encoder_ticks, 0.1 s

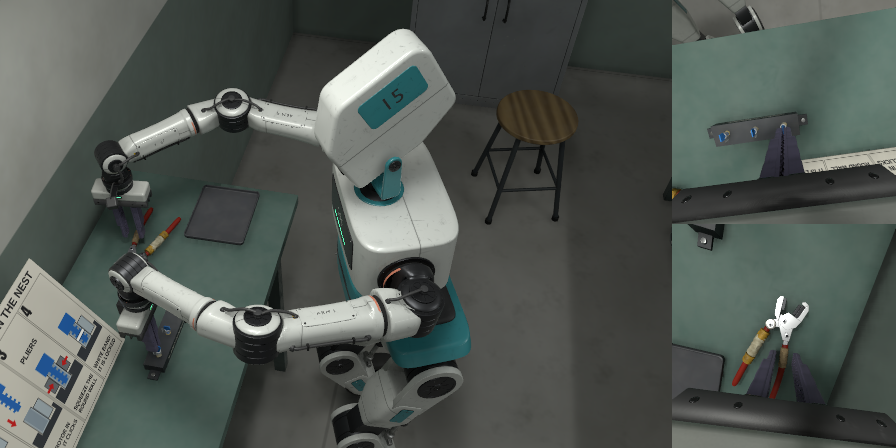R joints 98 27 -110 48 -74 83 -56, 621 -288 41, 0 0 -100, 96 -27 0, 30. L joints 99 9 -103 57 -76 85 -157, 580 73 61, 0 0 -100, 38 92 0, 2. Torso joints 323. Base. Camera 372 962 1403, -14 -65 -75, -98 20 2
3162,2355,800,2594,1206,2993,1417,30,3173,2155,873,2691,1179,3016,262,2,323,0,0,2048

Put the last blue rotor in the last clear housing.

3162,2355,800,2595,1206,2993,1417,30,3165,2155,870,2689,1175,3009,260,0,323,0,0,2048
